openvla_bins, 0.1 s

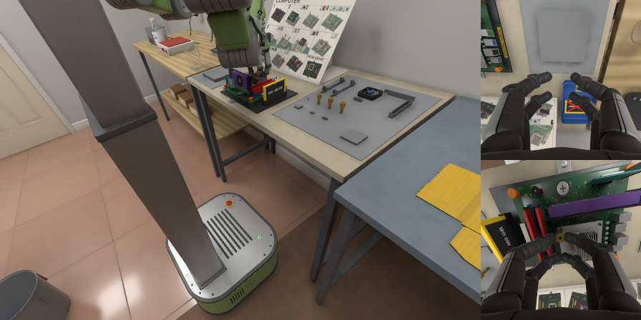R 73 -326 828, 13 74 66, -44 -56 70, 10, tips 18 -13 145, 18 12 145, -18 6 144, -18 -5 144. L -59 -560 995, 13 74 67, -56 -50 66, 28, tips 18 22 146, 18 -22 147, -18 -23 147, -18 22 146. Base. Camera 1193, -13 -74 -66

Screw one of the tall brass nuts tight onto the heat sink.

128 129 127 131 145 143 0 128 124 130 128 133 131 128 132 130 128 124 130 128 128 128 128 128 128 56 128 128 128 128 128 128 128 128 128 128 128 128 128 128 128
